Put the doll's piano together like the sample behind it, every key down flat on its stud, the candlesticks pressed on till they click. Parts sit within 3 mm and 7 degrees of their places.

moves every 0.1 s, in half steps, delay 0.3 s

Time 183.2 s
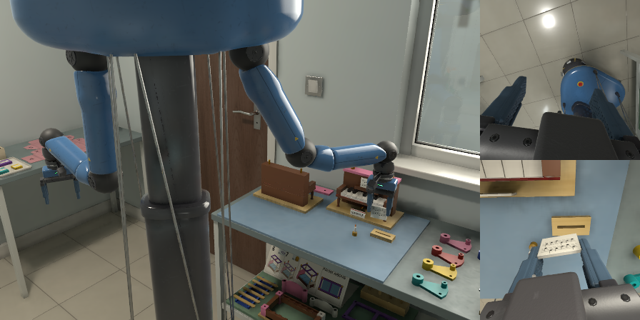C522 R618680580500600500594500466055e542619554 L337672585500600500593500538094e396628533

R420440585500406502500
R423442587501406496500
R425444589505406491500
R423446591506406487500
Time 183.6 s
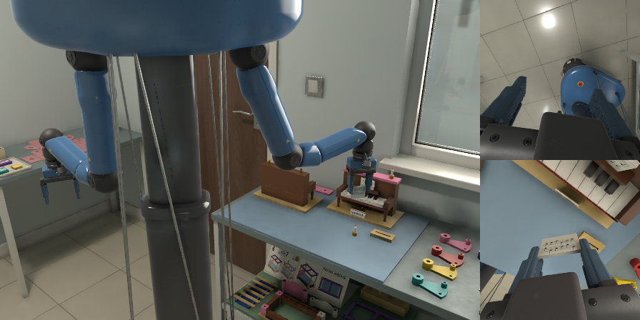C522 R603669596500600500597500525055e533622558 L337672585500600500593500538094e396628533

R423452591508406485500
R423468589505406489500
R423484587499406494500
R423496587496408497500
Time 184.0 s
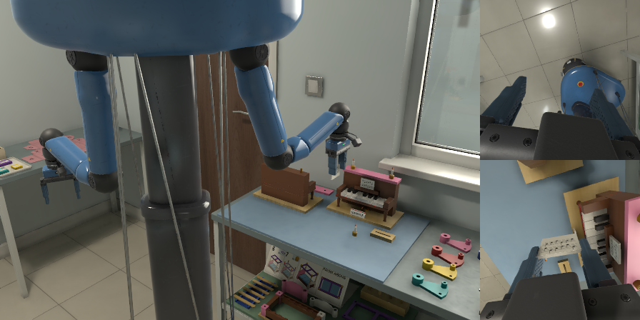C522 R587657615507600505557492582055e526623561 L337672585500600500593500538094e396628533

R422500585494408497500
R424500583494410497500
R428502578492416499500
R436518565488428504500
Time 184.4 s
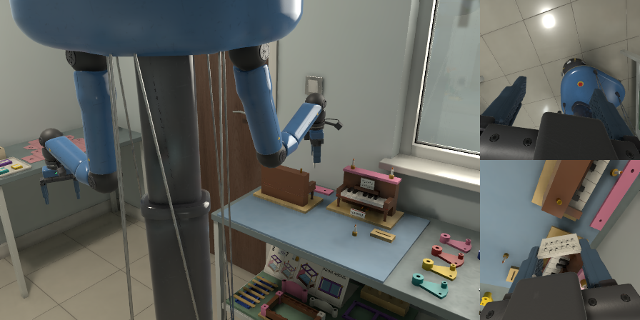C522 R570653635507599509489492599055e523622569 L337672585500600500593500538094e396628533

R448540549485442506500
R466566533489460506500
R481582521496476503500
R493568509
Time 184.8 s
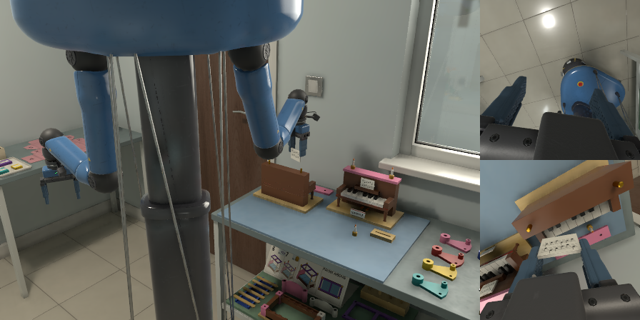C522 R555656650502600503435499576055e522618579 L337672585500600500593500538094e396628533

R498544500502498500500
R500522498
R500508498
hold
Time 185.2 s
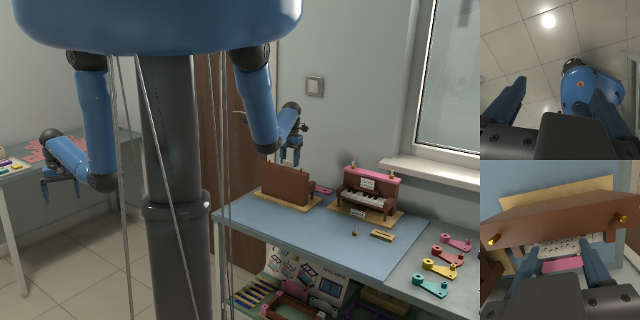C522 R551671655500600499424500565055e521617581 L337672585500600500593500538094e396628533

hold
hold
R502500500
R502500500502500498500
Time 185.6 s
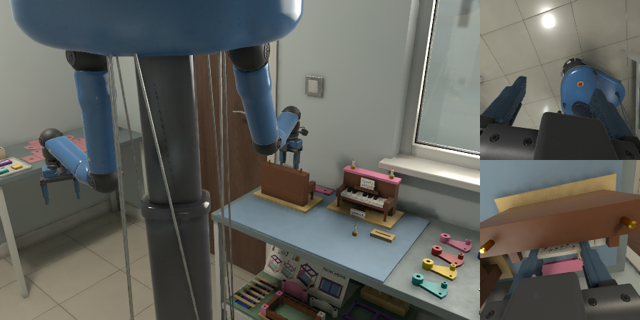C522 R551673654500600500424500565055e521617580 L337672585500600500593500538094e396628533

hold
R500504498
R500508500
R500508500
R500504500
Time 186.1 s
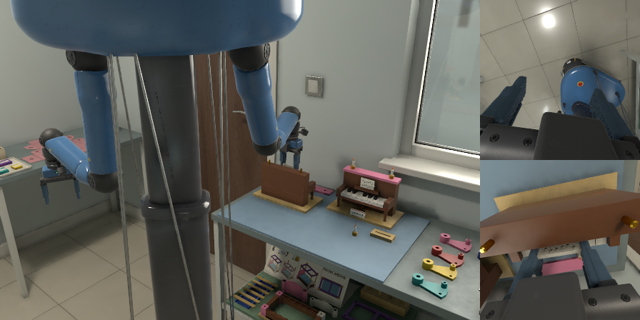C522 R551674654501600501424500565055e521618580 L337672585500600500593500538094e396628533

hold
hold
hold
R500504500
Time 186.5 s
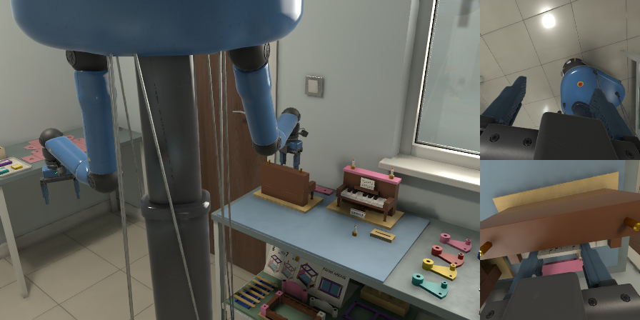C522 R551675654501600501424500565055e521618580 L337672585500600500593500538094e396628533

R500510500
R500510500
R500506500
hold
hold
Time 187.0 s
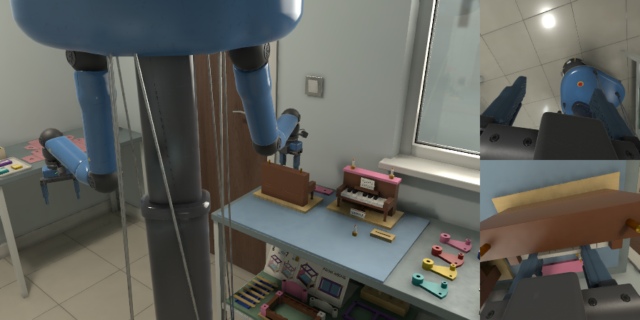C522 R551676654501600501424500565055e521618580 L337672585500600500593500538094e396628533

hold
R500502500500500500510
R500502500500500500507
hold
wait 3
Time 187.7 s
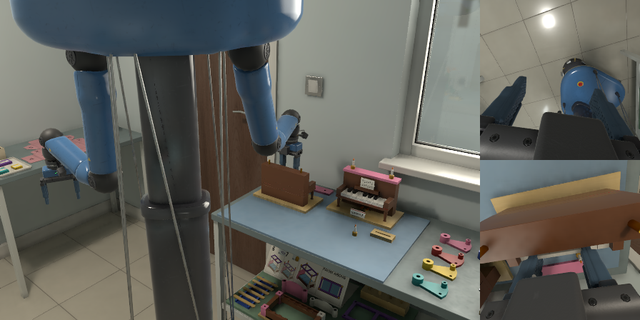C522 R551677654501600501424500565055e521618580 L337672584500600500593500538094e396628533

R500490500
R502474500500502500500
R509450507500512500500
R518424516500528500500
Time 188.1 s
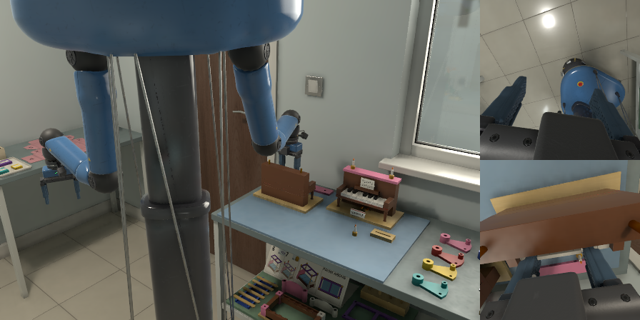C522 R551677654501600501424500565062e521618580 L337672585500600500593500538094e396628533

R530408528500548500500
R544402541500570500500
R553404550500584502492
R558410555502592502500
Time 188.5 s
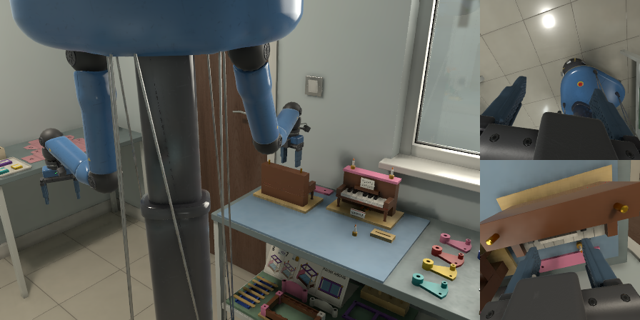C522 R554664657501600501434500575062e523615585 L337672585500600500593500538094e396628533

R553426551502586500500
R544450541498574500500
R530474530498554502500
R518492518500532502500
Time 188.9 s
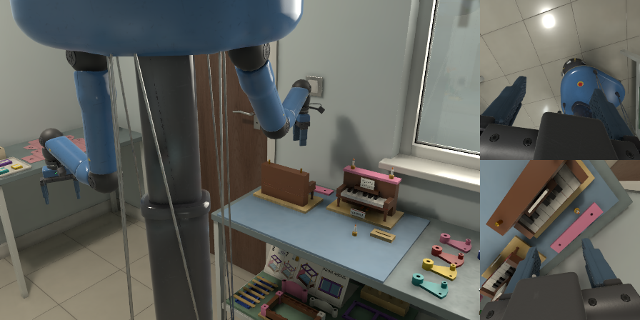C522 R566644668501600501492499600062e533602598 L337672585500600500593500538094e396628533

R509500509500516500500
hold
hold
R500500498
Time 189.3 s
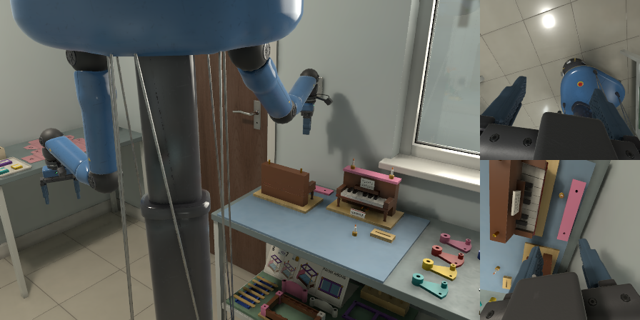C522 R572639673500600500527500596054e536595603 L337672585500600500593500538094e396628533

hold
R500502500 L500502500
R500508500e500508500 L500508500e500508500
R500518500e500520500 L500518500e500520500
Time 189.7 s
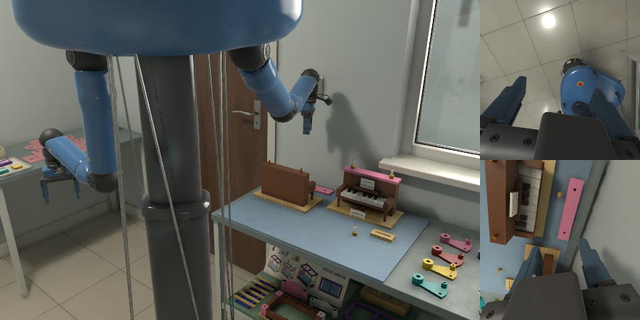C522 R572639673500600500528500596054e536595603 L337672585500600500593500538094e396628533

R500528500e500530500 L500528500e500530500
R500536500e500538500 L500536500e500536500
R500544500e500542500 L500544500e500540500
R500550500e500544498 L500552500e502542498
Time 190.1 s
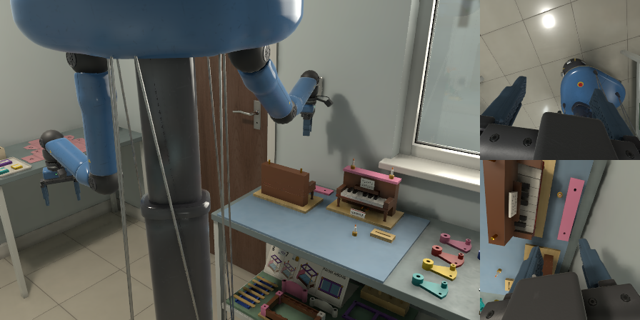C522 R572643673500600500528500596054e536599603 L337675585500600500593500538094e396632533

R500548500e500542498 L500548500e502542500
R500542500e500542500 L500542500e500540500
R500538500e500540500 L500538500e500540500
R500540500e500540500 L500540498e500540500
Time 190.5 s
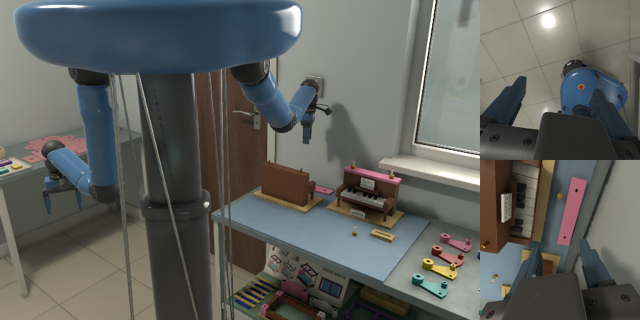C522 R572653673500600500528500596054e536608603 L337686585500600500593500538094e396641533

R500538500e500540500 L500538498e500540500
R500538498e500542500 L500540500e500540500
R500538498e500540500 L500538500e500540500
R500538500e500540500 L500536500e500540500
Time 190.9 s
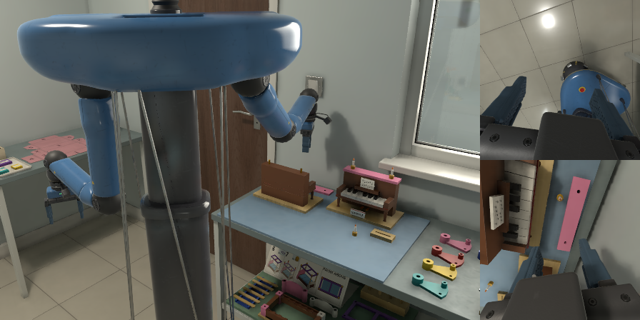C522 R572663674500600500528500596054e536617603 L337696585500600500593500538094e396650533

R500540500e500540500 L500538500e500540500
R500538500e500540500 L500540500e500540500
R500540500e500540500 L500540500e500540500
R500540500e500540500 L500540500e500540500
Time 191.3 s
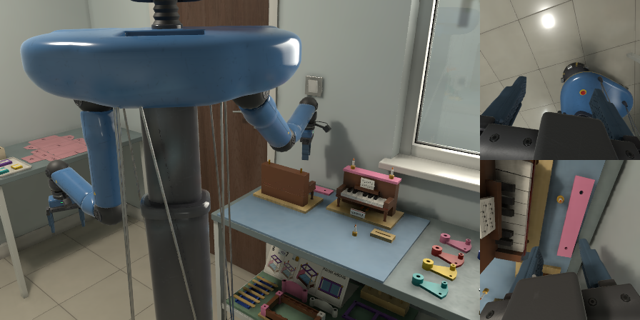C522 R572671673500600500528500596054e536626603 L337703585500600500593500538094e396658533

R500538500e500540500 L500538500e500540500
R500536500e500540500 L500538500e500540500
R500540500e500540500 L500540500e500540500
R500540500e500540500 L500540500e500540500
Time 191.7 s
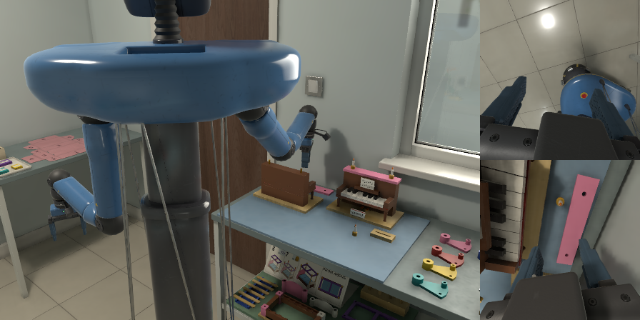C522 R572680673500600500528500596054e536635603 L337712585500600500593500538094e396667533

R500538498e500540500 L500538498e500540500
R500538500e500540500 L500538498e500540500
R500538500e500540500 L500538500e500540500
R500536500e500540500 L500538500e500540500
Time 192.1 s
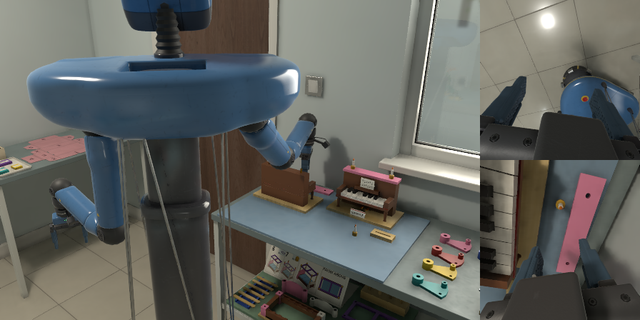C522 R572688674500600500528500596054e536644603 L337721585500600500593500538094e396676533

R500532500e500540500 L500532500e498540500
R500524500e500534502 L500522500e498536502
R500512500e500518502 L500512500e498520500
hold
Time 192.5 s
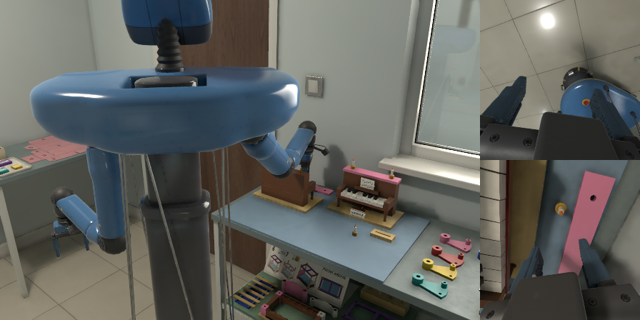C522 R572697673500600500528500596054e536653603 L337730585500600500593500538094e396685533

hold
hold
hold
R507502505500512500500
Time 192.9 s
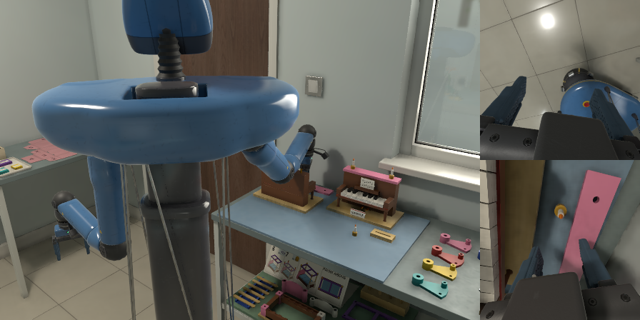C522 R572699674500600500528500596054e536655604 L337732585500600500593500538094e396688533

R516504512500524500500
R525506523500540500500
R530510528500550500500
R525512523500540500500
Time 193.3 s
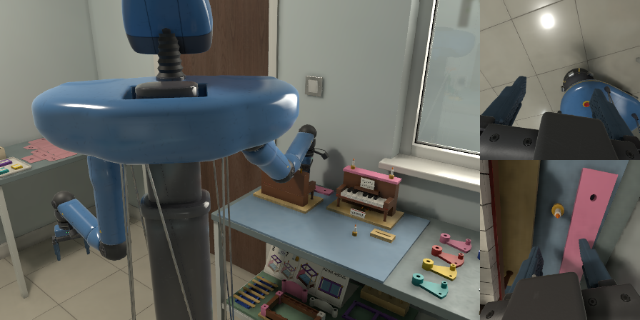C522 R573700675500600500537500593054e538653605 L337732585500600500593500538094e396688533

R514514512500524500500
R505510505
R502508502502502500500
hold
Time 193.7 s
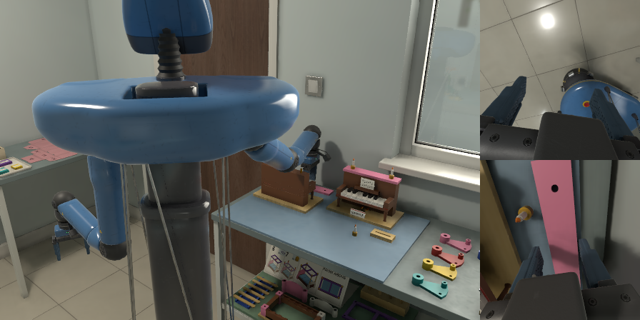C522 R579702680500600499562501579054e541645609 L337732585500600500593500538094e396688533

hold
hold
R498506500
R496510501
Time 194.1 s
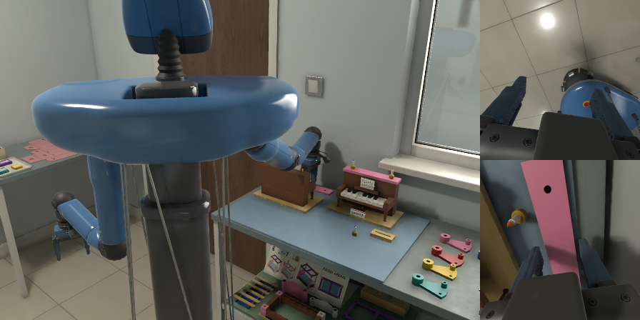C522 R579703680500600500563500578054e541645609 L337732585500600500593500538094e396688533

R498516500
R498520500
R500518500
R500512500
